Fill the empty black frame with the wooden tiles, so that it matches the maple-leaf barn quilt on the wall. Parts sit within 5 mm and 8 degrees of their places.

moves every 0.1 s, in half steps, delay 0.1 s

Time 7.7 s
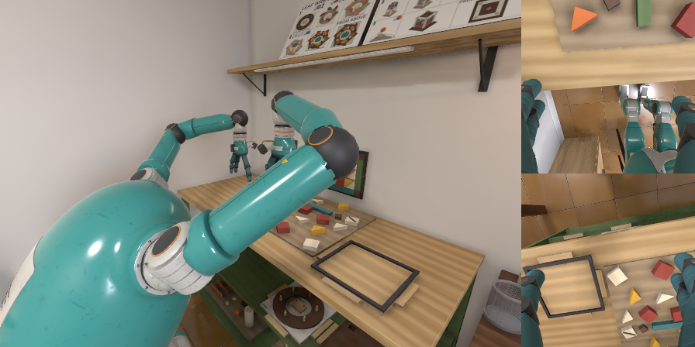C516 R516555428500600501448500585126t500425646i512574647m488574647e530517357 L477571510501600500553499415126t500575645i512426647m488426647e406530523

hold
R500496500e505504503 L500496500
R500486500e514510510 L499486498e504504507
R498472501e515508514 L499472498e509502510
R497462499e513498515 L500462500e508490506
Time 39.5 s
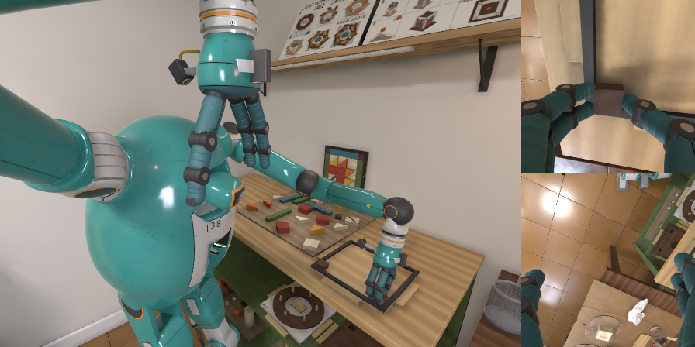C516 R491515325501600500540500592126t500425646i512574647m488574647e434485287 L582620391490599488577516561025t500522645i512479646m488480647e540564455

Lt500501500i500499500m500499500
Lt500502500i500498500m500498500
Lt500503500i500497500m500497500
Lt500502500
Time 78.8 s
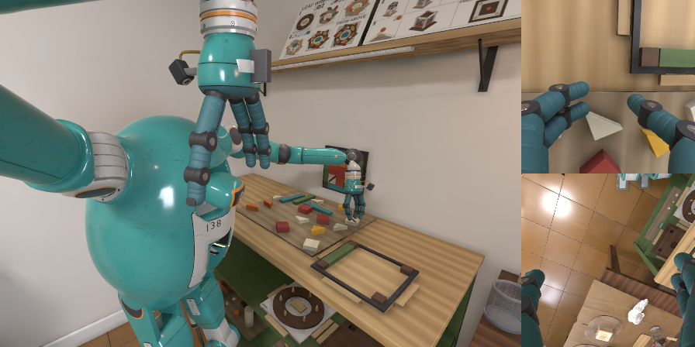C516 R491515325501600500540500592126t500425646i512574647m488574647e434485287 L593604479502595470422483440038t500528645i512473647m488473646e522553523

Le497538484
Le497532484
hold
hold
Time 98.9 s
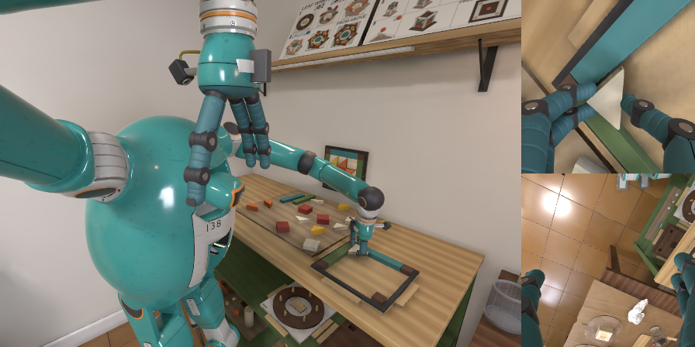C516 R491515325501600500540500592126t500425646i512574647m488574647e434485287 L585618443507594535490535407022t500520645i512481646m488481646e544553486

Lt500498500i500502500m500502500
Lt500501500i500499500m500499500
Lt500502500i500498500m500498500
Lt500503500i500497500m500496500
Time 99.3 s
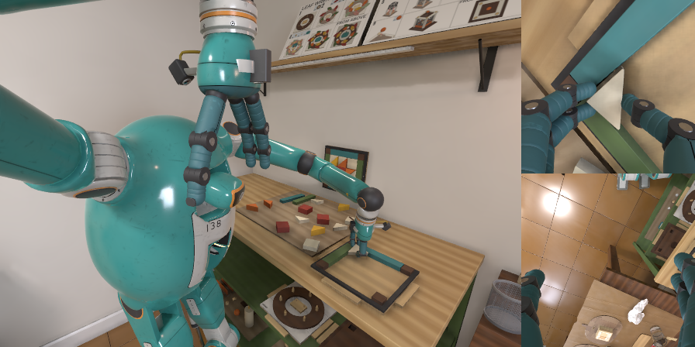C516 R491515325501600500540500592126t500425646i512574647m488574647e434485287 L585619443507594535490535407024t500521646i512480647m488480646e544553486

Li500497500
hold
Lt500501500
Lt500501500i500499500
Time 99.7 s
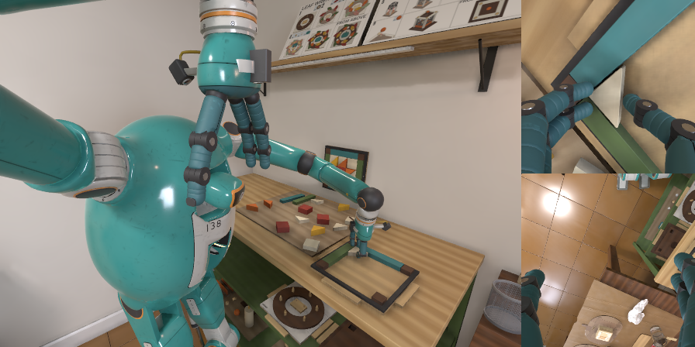C516 R491515325501600500540500592126t500425646i512574647m488574647e434485287 L585619443507594535490535407030t500524646i512477647m488477646e544553486

L500500506t500501500m500499500
L502500512t500501500
hold
hold
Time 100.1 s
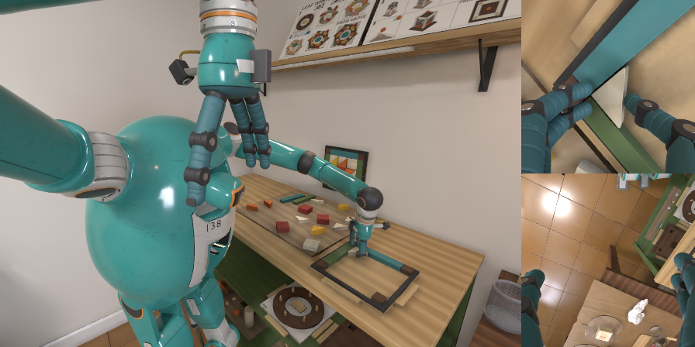C516 R491515325501600500540500592126t500425646i512574647m488574647e434485287 L585619445507594535490535407032t500525646i512476647m488476646e544553487

hold
L499492498
L499482496
L501464496
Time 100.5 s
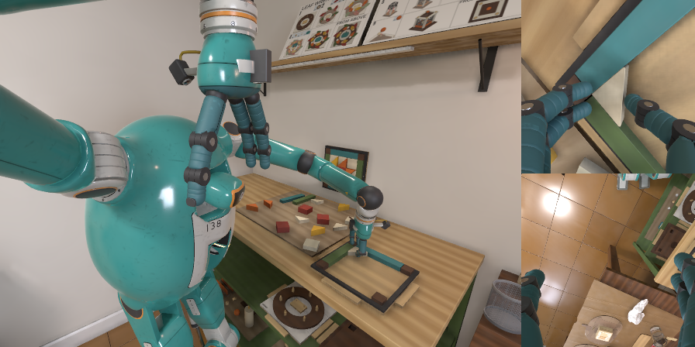C516 R491515325501600500540500592126t500425646i512574647m488574647e434485287 L585617444507594535490535407032t500525646i512476647m488476646e544553487

L501450502498500501500t500503500i500497500m500497500
L502458520486496502500
L505478544474492504500m500498500
L510486579457486509500
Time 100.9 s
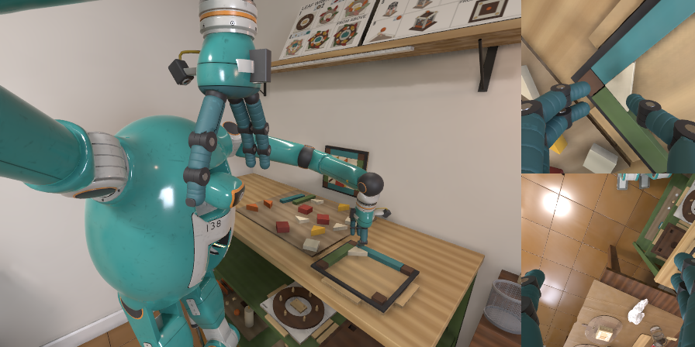C516 R491515325501600500540500592126t500425646i512574647m488574647e434485287 L586609447506596528492528404037t500528646i512474647m488473647e544549491

L510484601447482510500
L512484614464478505500
L514486613487478500500
L511492597497482499500
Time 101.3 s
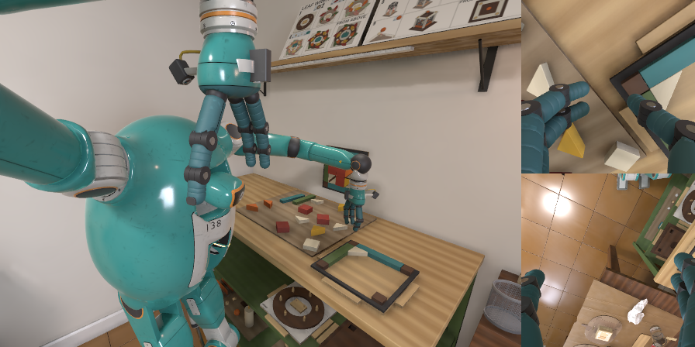C516 R491515325501600500540500592126t500425646i512574647m488574647e434485287 L588605472500600500506500400038t500528646i512473647m488473647e531541518

L510498579500486500500
L506502555501490502500
L504502534500492500500
L501502516
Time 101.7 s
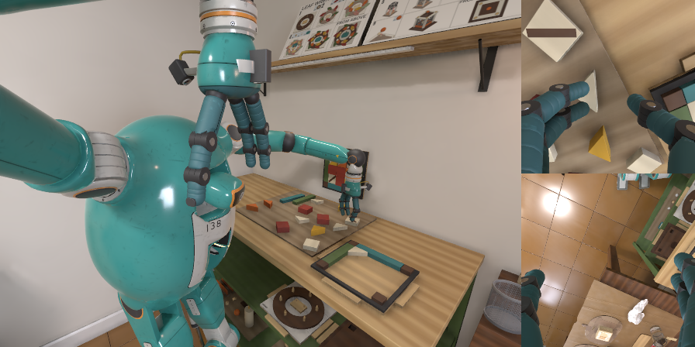C516 R491515325501600500540500592126t500425646i512574647m488574647e434485287 L590605484500600499515499401038t500528646i512473647m488473647e527538523

L500500506
hold
hold
hold
Le496522499
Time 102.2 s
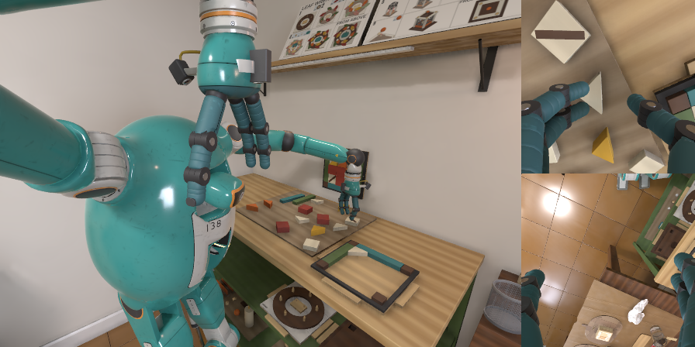C516 R491515325501600500540500592126t500425646i512574647m488574647e434485287 L590605485500600500515499401038t500528646i512473647m488473647e527538524

Le494542495
L500502500e494546494
Le495544491
Le495546489
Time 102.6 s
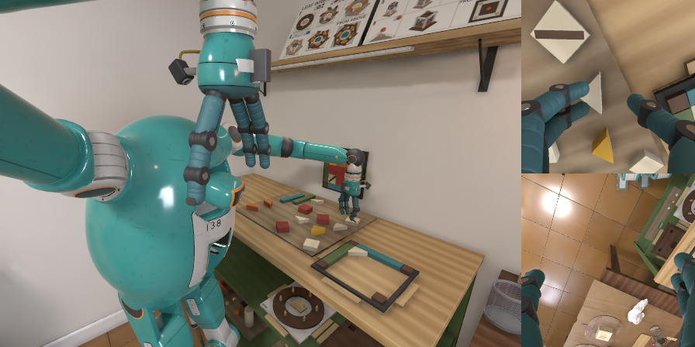C516 R491515325501600500540500592126t500425646i512574647m488574647e433485287 L590605485500600500515500401038t500528646i512473647m488473647e526545523

Le496548487
Le495548483
Le497540484
hold
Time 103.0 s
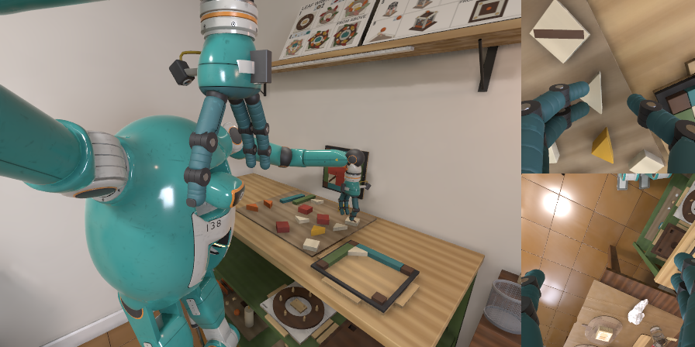C516 R491515325501600500540500592126t500425646i512574647m488574647e433485287 L590605485500600499515499401038t500528646i512473647m488473647e524557519

hold
hold
hold
hold
L488498521500498500500
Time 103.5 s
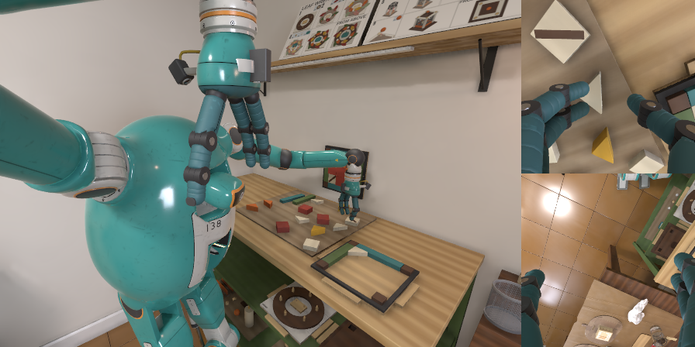C516 R491515325501600500540500592126t500425646i512574647m488574647e434485287 L590605485500600500515500401038t500528646i512473647m488473647e524558519

L472498544500494500500
L452498574500488500500e444488557
L435498595500486500500e423482570
L427500610500484500500e408472574
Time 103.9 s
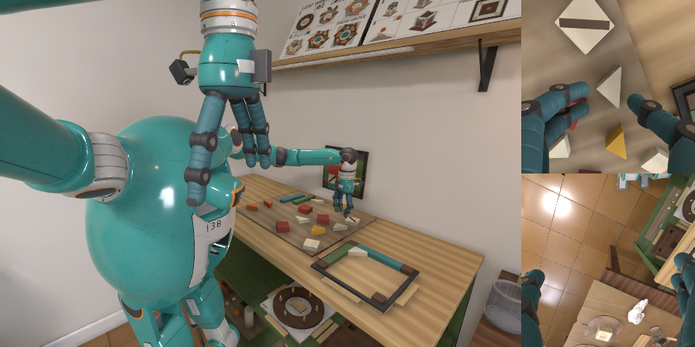C516 R492515325501600500540500592126t500425646i512574647m488574647e434485287 L582605497500600500521500402038t500528646i512473647m488473647e512555531

L425502615501484502500e403474565
L423504616499484503500e402476555
L421506617500482500500e399484546
L419508617501482502500e400492535
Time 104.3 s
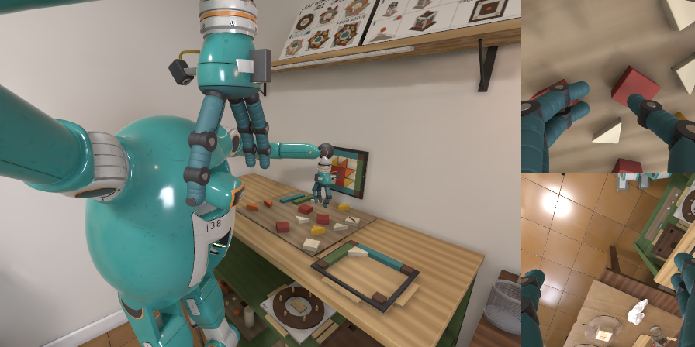C516 R491515325501600500540500592126t500425646i512574647m488574647e433485287 L566605522500600499532499405038t500528646i512473647m488473647e490550544

L421508617501484502500e408496526
L421508617503484501500e411498517
L423510612503484501500e419502510
L434510598500486500500
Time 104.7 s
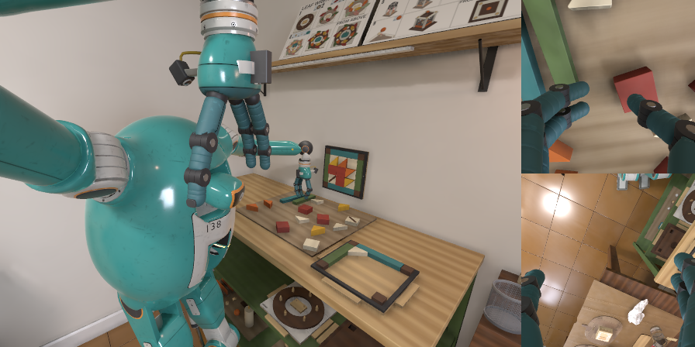C516 R492515325500600500540500592126t500425646i512574647m488574647e434485287 L550606544500600500542500409038t500528646i512473647m488473647e475549548

L446512577501488502500
L462512554503492501500
L478506532502496499500
L490502516
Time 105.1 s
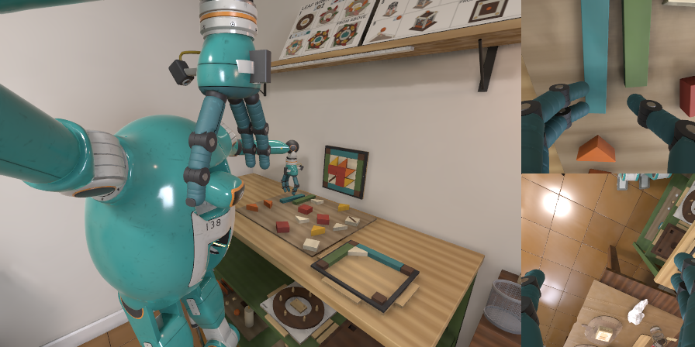C516 R492515325500600500540500592126t500425646i512574647m488574647e433484287 L538609562500600500550500414038t500528646i512473647m488473647e463549549

hold
hold
hold
L500520500503500501500
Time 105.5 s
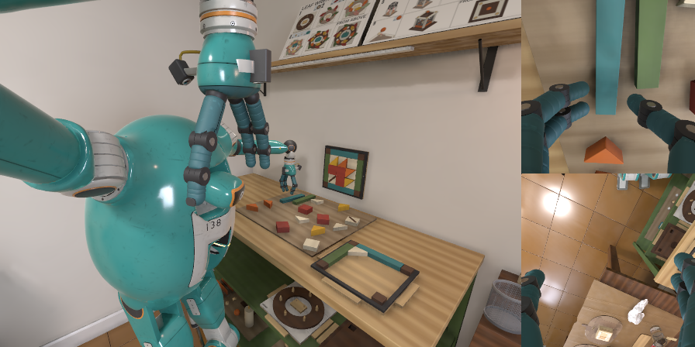C516 R491515325501600500540500592126t500425646i512574647m488574647e433484287 L537609563500600500551500414038t500528646i512473647m488473647e463549549

L500540500
L500544500502500499500
L500538500t500499500i500501500
L500526500t500496499i500504499m500503500
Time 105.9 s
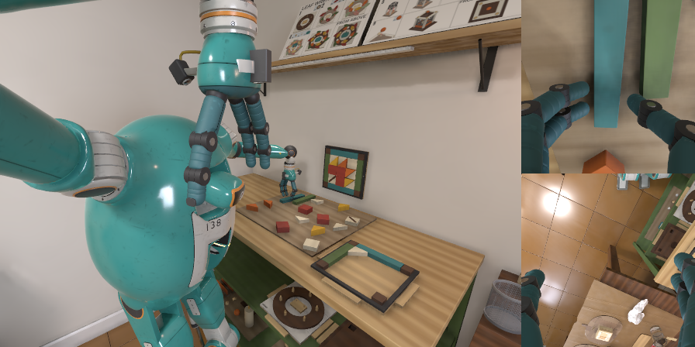C516 R491515325501600500540500592126t500425646i512574647m488574647e433484287 L537616564500600501551501414038t500528646i512473647m488473647e464552548

L500516500t500498500i500502500m500502500
L500508500t500496499i500503499m500503499
Lt500501500i500499500m500501500
Lt500501500i500499500m500500501
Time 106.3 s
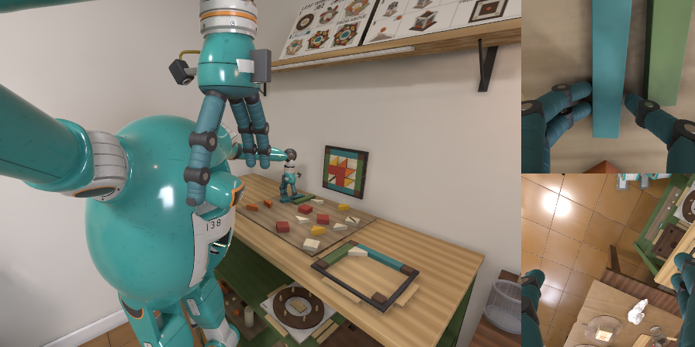C516 R491515325501600500540500592126t500425646i512574647m488574647e433484287 L537620564500600501551501414033t500526645i512475646m488475646e464553547

Lt500497500i500504500m500503500
Lm500505500
Lt500496500m500506500
Lt500496500i500505500m500505500
Lt500499500i500501500m500501500
Lt500495499i500503499m500503499
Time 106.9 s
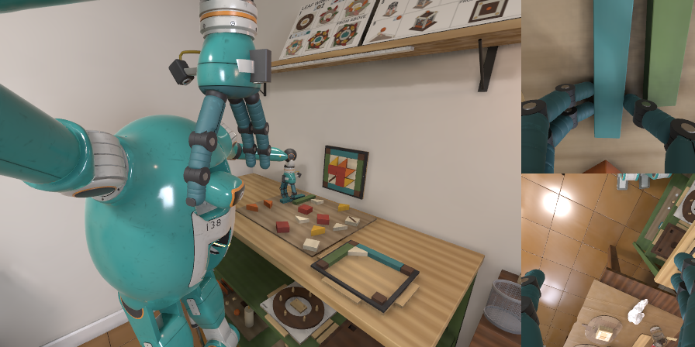C516 R491515325501600500540500592126t500425646i512574647m488574647e433484287 L537619564500600501551501414025t500522645i512479647m488480647e464553547

Lt500491497i500506498m500505498
Lt500490497i500507498m500507498
Lt500490497i500508498m500508498
L500488500
L500476500
L500464500
L500456500e499486504
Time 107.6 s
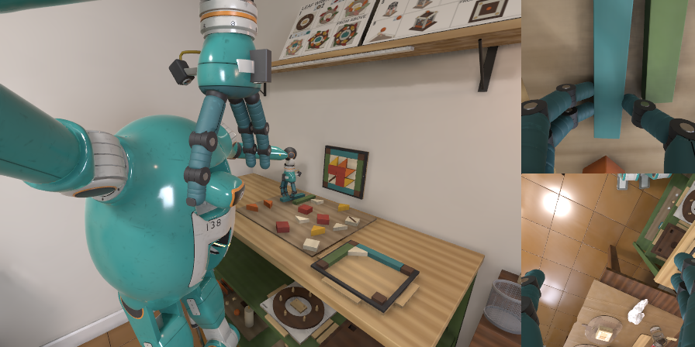C516 R491515325501600500540500592126t500425646i512574647m488574647e433484287 L537616564500600501551501414025t500522645i512480647m488480647e463551548

L500460500
L500470500
L502482499
hold
